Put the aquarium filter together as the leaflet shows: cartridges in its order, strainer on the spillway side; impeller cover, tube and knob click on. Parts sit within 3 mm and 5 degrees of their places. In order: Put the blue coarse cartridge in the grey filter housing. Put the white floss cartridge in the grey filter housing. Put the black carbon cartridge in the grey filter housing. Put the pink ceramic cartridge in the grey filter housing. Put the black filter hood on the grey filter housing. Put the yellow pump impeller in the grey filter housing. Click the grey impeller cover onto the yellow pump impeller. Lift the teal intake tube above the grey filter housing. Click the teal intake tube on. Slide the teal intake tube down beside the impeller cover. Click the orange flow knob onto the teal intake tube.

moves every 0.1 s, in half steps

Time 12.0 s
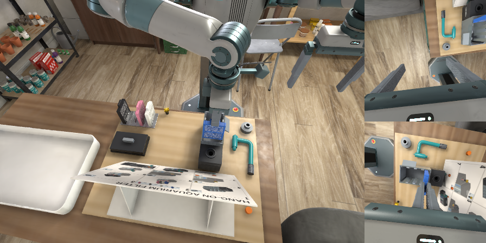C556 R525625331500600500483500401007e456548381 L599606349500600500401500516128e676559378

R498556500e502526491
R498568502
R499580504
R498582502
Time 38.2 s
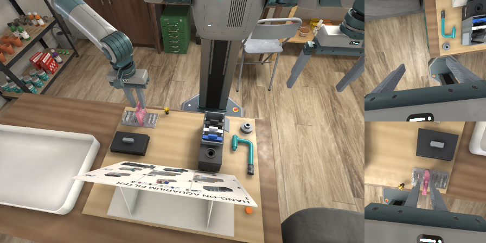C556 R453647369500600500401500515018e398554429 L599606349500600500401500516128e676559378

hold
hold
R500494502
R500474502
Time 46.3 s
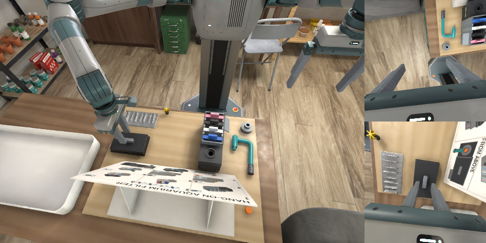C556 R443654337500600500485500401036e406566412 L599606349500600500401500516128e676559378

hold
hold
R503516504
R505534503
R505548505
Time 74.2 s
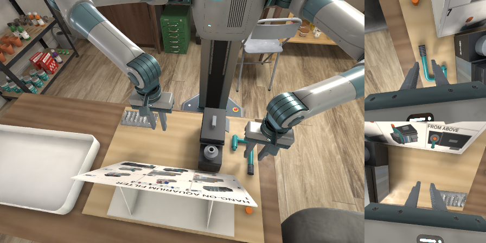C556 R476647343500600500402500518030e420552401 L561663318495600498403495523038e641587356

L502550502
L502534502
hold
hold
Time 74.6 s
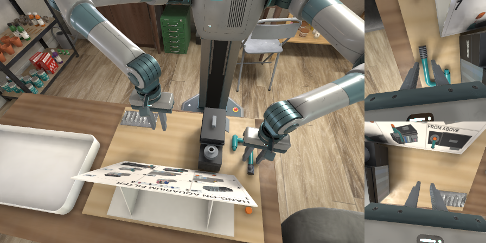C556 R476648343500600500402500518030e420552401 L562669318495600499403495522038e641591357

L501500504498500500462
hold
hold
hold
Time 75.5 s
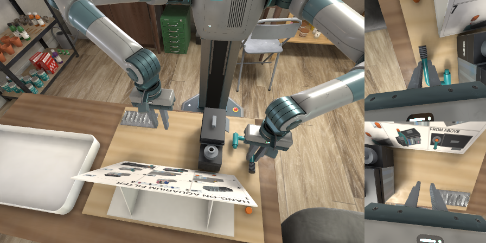C556 R480644342506600497402506521030e419551403 L562664318495600499402495520016e641588356

R569418499486520468500e485496517 L498404509521470504500e487456494
R575412496485520464500e479484529 L500408508525464503500e485458495
R577408495485520462500 L500412508529460504500
R577408495483522463500 L498414509529460503500
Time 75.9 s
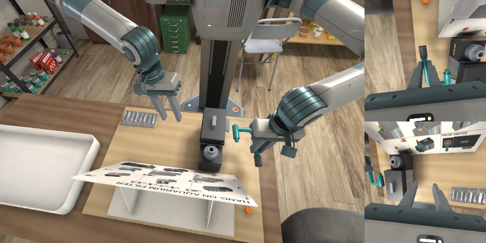C556 R491630341523596487408526530046e415548408 L561649319492599511400492501016e640581356

R579404497483522463500 L498412511529460503500
R577406497483522463500 L496412511529460503500
R577404497483520463500 L496410511529460504500
R577404495483520463500 L498412509529460504500
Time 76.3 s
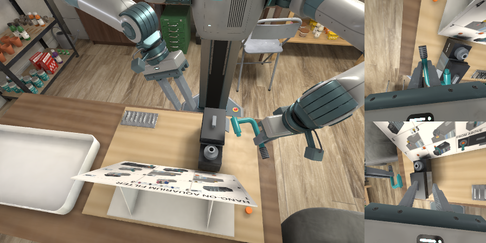C556 R504615340540588474420547538046e412545413 L561635320486596525403492476016e638576355

R577404495483522463500e495480517 L497412507527460505500
R575404496483522463500e501476514 L496412509527460503500
R571406496485520464500e502476512 L494416513527460505500
R565414498485518466500e503480507 L490420520527460505500
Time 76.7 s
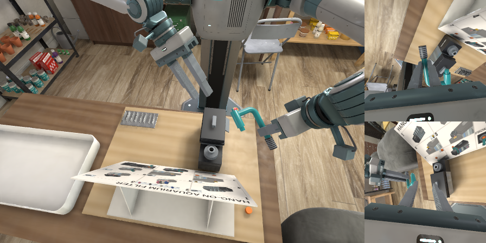C556 R516599339552575460437566541046e411541416 L560620321477591535411495454016e637571355

R555428500486514472500e505482505 L481438536528460509500
R543446500490510480500 L472456554527460511500
R527466501493506487500 L466470566523460516500
L466478568520462517500
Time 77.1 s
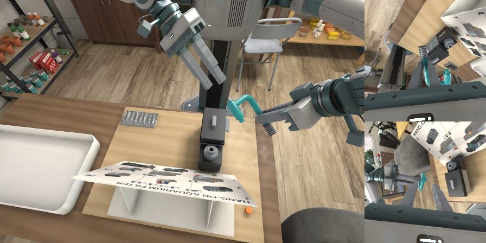C556 R524590339559565452449576541046e412538417 L556612328463584541425499434016e643571357

L471482559517470515500
L476486545512478512500e535512514
L483490528508486509500
hold
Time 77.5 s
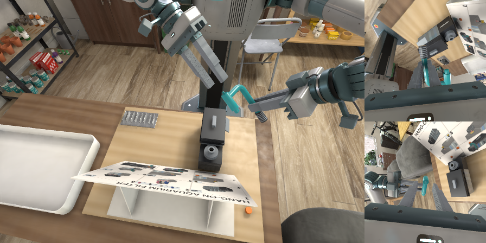C556 R524589339559564451450577541046e412538417 L551610336452577541435500424016e650573360

L497496507
hold
hold
hold
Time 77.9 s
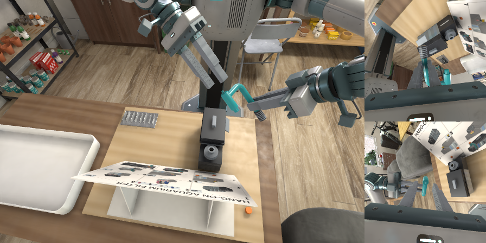C556 R524589339559564451450577541046e412538417 L551610337450577541436499423016e651573360

hold
hold
R499500504
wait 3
R500498502
hold
hold
R511512492
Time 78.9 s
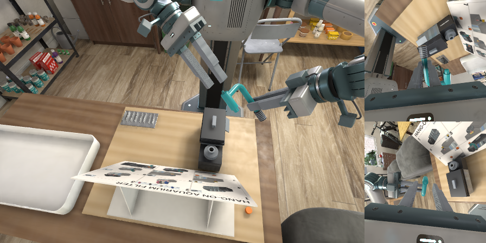C556 R524589339559564451450577541046e412538417 L551610337450577541436499423016e651573360

R523524481
R533536473
R539540470
R537538472e534506455
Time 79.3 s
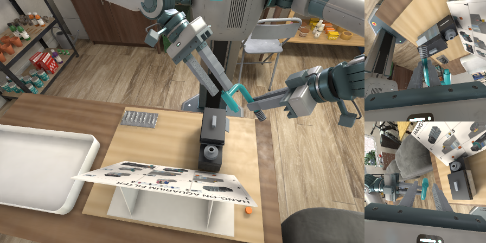C556 R528594335559564451450577541046e416540412 L551610337450577541436499423016e651573360

R532534477
R522520486
R511510494
hold
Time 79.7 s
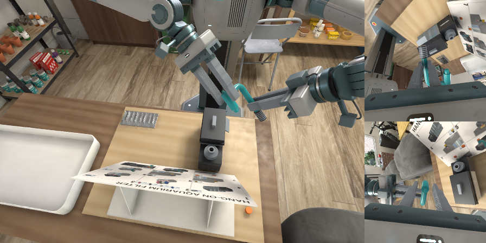C556 R532599331559564451450577541046e420540407 L551610337450577541436499423016e651573360

R500500502500500500460
R500498502500500500460
R501498504500500500469
hold
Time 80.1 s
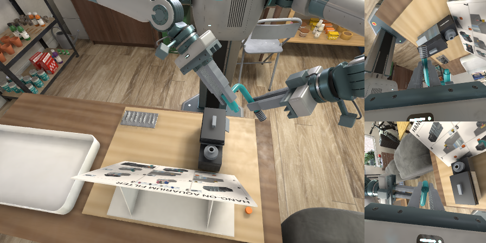C556 R532599331559564451450577541021e420540407 L551610337450577541436500423016e651573360

hold
hold
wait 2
L500498502500500500524
hold
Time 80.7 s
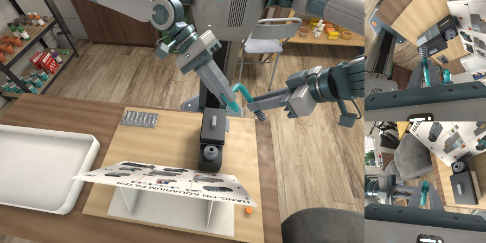C556 R532599331559564451450577541021e420540407 L551609337450577541436499423033e651573360

R500498502
hold
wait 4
L506488499
L517472491
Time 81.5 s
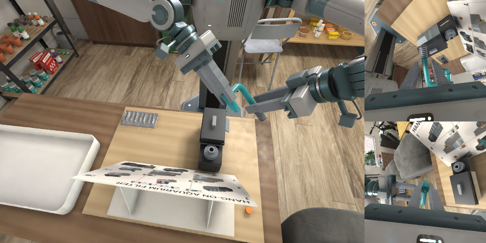C556 R532599331559564451450577541021e420540407 L551609336450577541436500423040e651573360

R498502500502504502500 L528454476500498500500
R495508497505510505500 L539444460500494498500
R492516491510518510500 L534462443500486498500
R489526488517526515500 L516502426497474496500
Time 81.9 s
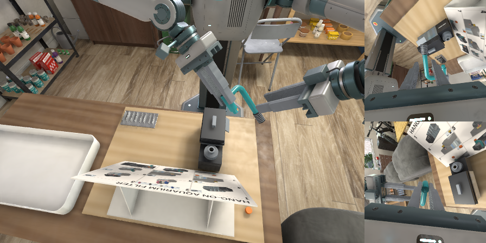C556 R532600330555567450451574545021e422539406 L556602330449577539439500421040e651570361

R488532482522532518500 L499542413497464494496
R486534480524536520500 L488568405497458494500
R484534481524538520500 L483578403497454494500
R482534483526540519500e575466465 L482580406497452494500
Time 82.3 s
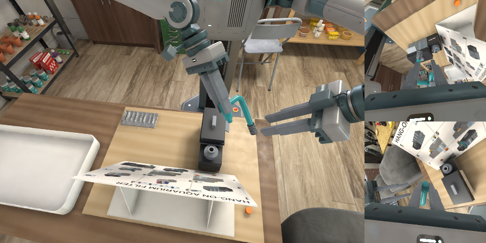C556 R530606327539578451454562563021e431533401 L556611315445579527457501410036e649573360

R483534485526540517500e577472465 L482580406497452493500
R483532485528540517500e575480465 L482580406497452493500
R483534485529538515500e572492463 L484580405497452493500
R485534485529538513500 L483580403497452494500e463520487
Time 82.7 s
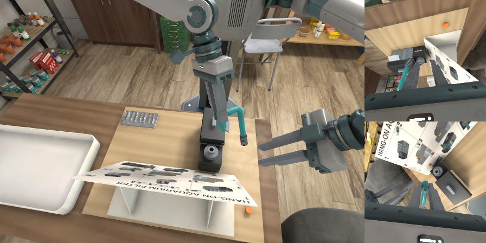C556 R527612324520588458465547581021e443529396 L553624299443581511482501402036e646577358

R485534487531538510500 L483580403497452494500e456524484
R486534489530538508500 L486580405497452494500e448526484
R488532488530538506500 L484582409497452493500
R488532490530538506500 L488586417498452492500
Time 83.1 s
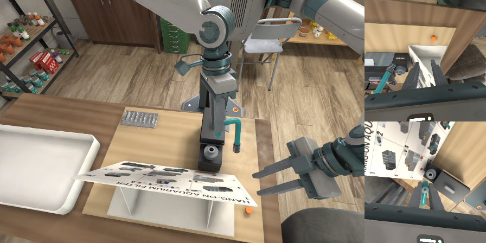C556 R525618321507596471482530594021e453530390 L551638283445583496509501400036e639580355

R490532490531538504500 L489590435498454492500
R490530490531538502500 L494596458499458494500
R492530489531538500500 L498592480499468496500
R492532491529536501500 L499580496500480498500
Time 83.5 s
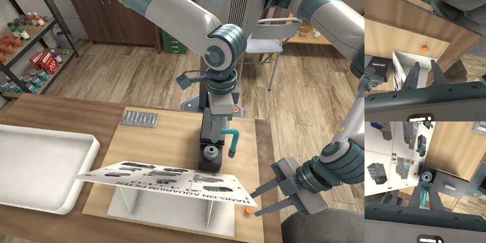C556 R523623319501599488503512599021e462536384 L550653274450585484532501405036e634586354

R495538493524530499500 L500556500
R495546497516520501500 L498530502
R496544499
hold
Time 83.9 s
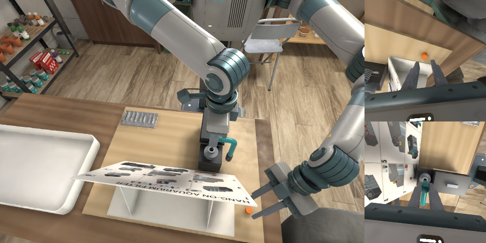C556 R523630318500600500516500599021e466543380 L550661274451585482536501407036e634589354

hold
hold
hold
hold
hold
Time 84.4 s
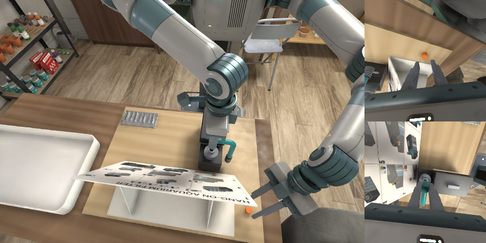C556 R522632317500600500517500599021e466544380 L550661274451585481536500407036e634589354

hold
L497498505
hold
R496498503
hold
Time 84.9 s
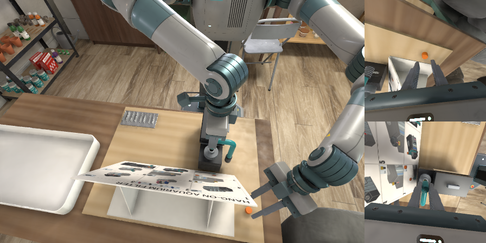C556 R522632317500600500517500599021e466544380 L550661274451585481536500407036e634589354

hold
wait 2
R499504504500502498500
R501510504
R499518504500504498500
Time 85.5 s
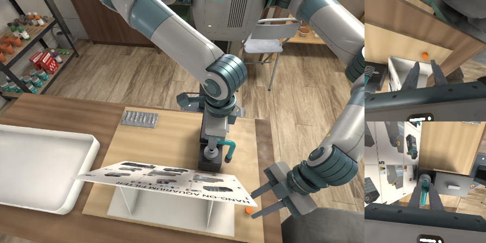C556 R522633318500600500517500598021e466544380 L550661274451585482536500407036e634589354

R498522502
R498518502
hold
hold
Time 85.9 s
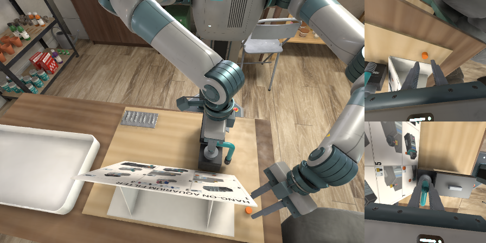C556 R522636317501600500519500598021e466546379 L550661274451585482536500407036e634589354

L499496504
hold
hold
R498506502
R498514502
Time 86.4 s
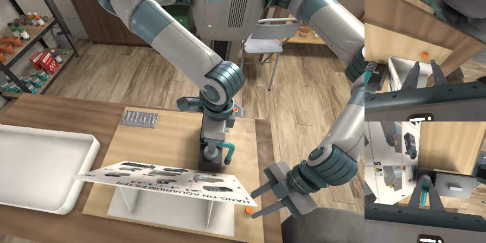C556 R522637318501600500519500598021e466546379 L550661274451585481536500407036e634589354

R498522502
R498524502
R499520504
hold
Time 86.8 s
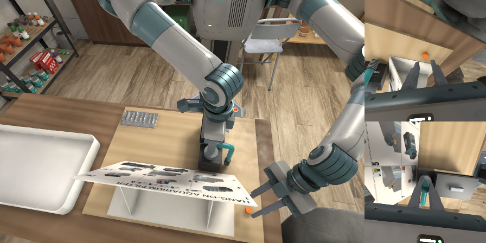C556 R522638318501600499519500598021e466547378 L550660274451585481536500407036e634589354

hold
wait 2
R498510502
R498504502
R498500502
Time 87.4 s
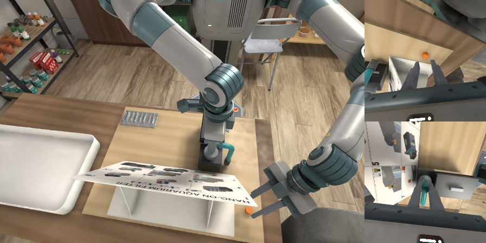C556 R522638318501600500519500598021e466547378 L550661274451585481536500407036e633590354

R498496502
R498494502
hold
hold
hold
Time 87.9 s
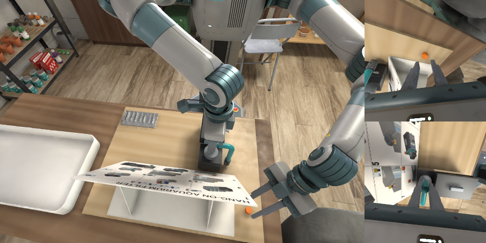C556 R522638317500600500519500598021e466547379 L550661274451585482536500407036e634589354

hold
R499492504
R499490504
hold
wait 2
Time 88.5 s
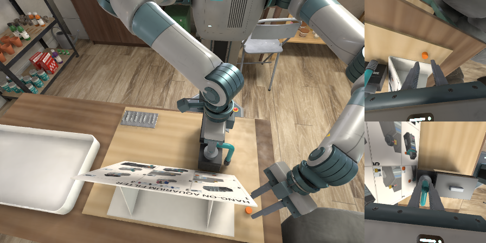C556 R522638318500600499519501598021e466546379 L550661274451585482536500407036e634589354

hold
R498494502500500500500
R498498502
R498510502
R499520504
R499520504
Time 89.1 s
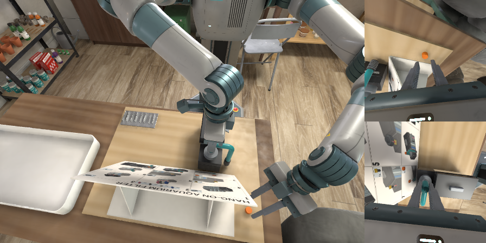C556 R522638317500600500519500598021e466547379 L550661274451585481536500407036e634589354

hold
hold
hold
R499510504
R499500504
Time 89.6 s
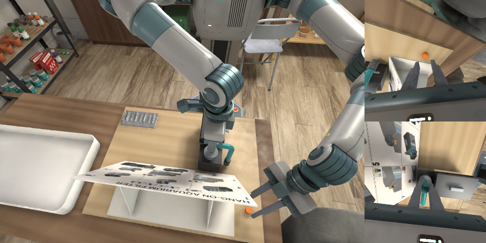C556 R522638317500600499519501598021e466547378 L550661274451585481536500407036e633590354

R499496504
R499494504
R499492504
R499490504
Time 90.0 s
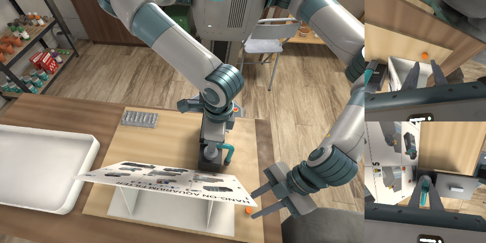C556 R522638317500600500519500598021e466547379 L550661274451585482536501407036e634589354

hold
hold
hold
hold
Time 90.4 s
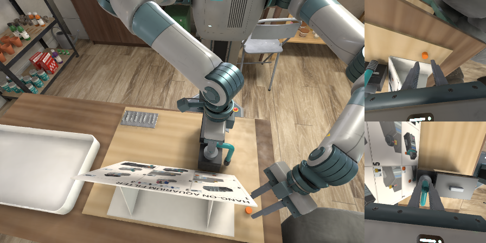C556 R522638317500600499519501598021e466546379 L550661274451585482536500407036e634589354

R498480502
R498468502
R499460504
R499460506
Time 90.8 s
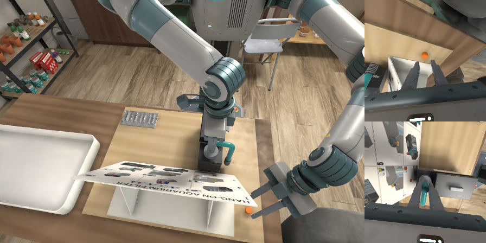C556 R522634317500600498519502598021e465544380 L550661274451585482536501407036e634589354

R499470506
hold
hold
hold
R501502504
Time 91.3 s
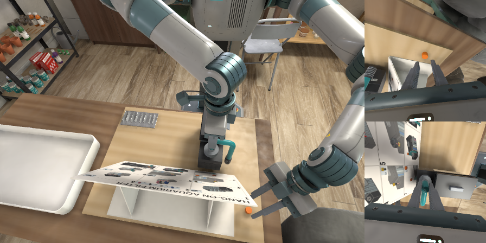C556 R522632317500600498519502598021e465543380 L550661274451585482536501407036e634589354

R501512504
R499520504
R499520504
R497514505
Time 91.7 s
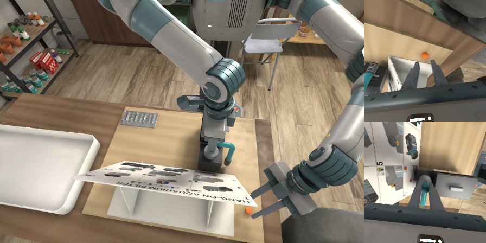C556 R522636317500600498519502598021e465545379 L550661274451585482536500407036e634589354

R499510504
R499506504
R499502504
R499500504
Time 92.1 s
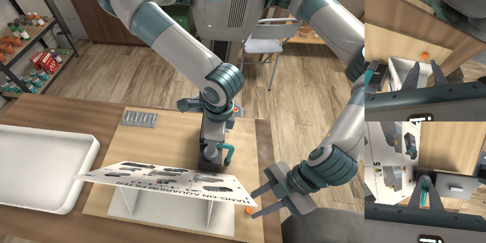C556 R522637317500600499519500598021e466546379 L550661274451585482536500407036e634589354

R499498504
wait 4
R499496504
hold
R499498504
hold
hold
